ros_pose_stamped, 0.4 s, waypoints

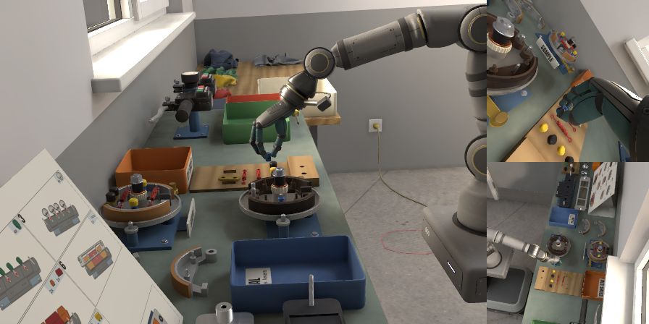R 532 -32 87, 6 -5 -100, 98 18 5, 6, tips 13 30 104, 19 48 105, 6 49 105. Base. Camera 553 1071 463, 3 -94 -34, -100 -1 -5
pose: {position: {x: 0.5318, y: -0.0321, z: 0.0871}, orientation: {x: 0.640, y: 0.767, z: -0.001, w: 0.041}}
gripper: {position: 0.0061}
thumb: {thumb_x: 0.0131, thumb_y: 0.0299, thumb_z: 0.1039}
index: {index_x: 0.0195, index_y: 0.0477, index_z: 0.1048}
middle: {middle_x: 0.0057, middle_y: 0.0495, middle_z: 0.1047}
base: {forward: 0.0000, left: 0.0000, turn_left: 0.000}

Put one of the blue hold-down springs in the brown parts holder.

pose: {position: {x: 0.5481, y: -0.1395, z: 0.0528}, orientation: {x: 0.640, y: 0.767, z: -0.001, w: 0.048}}
gripper: {position: 0.0000}
thumb: {thumb_x: 0.0129, thumb_y: 0.0344, thumb_z: 0.1026}
index: {index_x: 0.0190, index_y: 0.0459, index_z: 0.1045}
middle: {middle_x: 0.0055, middle_y: 0.0465, middle_z: 0.1033}
base: {forward: 0.0002, left: 0.0001, turn_left: 0.000}
